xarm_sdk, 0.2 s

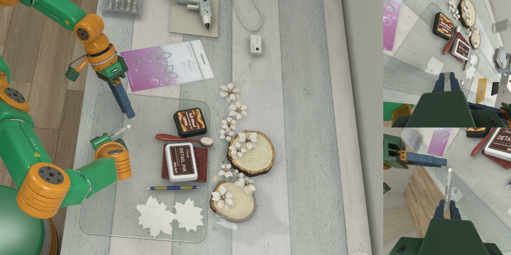R 244 -255 115, 27 57 -78, -6 -80 -60, 14. L 361 -218 98, 2 -62 -79, -11 -78 61, 13. Camera -180 -776 1358, 43 29 -86, 72 -68 13
right.set_servo_cartesian([244.4, -255.2, 115.5, -142.3, -10.5, -12.3])
right.set_gripper_position(144)
left.set_servo_cartesian([360.7, -218.1, 97.9, 142.1, -4.8, -4.4])
left.set_gripper_position(140)

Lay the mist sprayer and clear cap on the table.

right.set_servo_cartesian([246.3, -265.9, 100.2, -151.1, -11.2, -14.0])
right.set_gripper_position(0)
left.set_servo_cartesian([364.7, -199.7, 85.3, 150.3, -8.6, -9.5])
left.set_gripper_position(1)
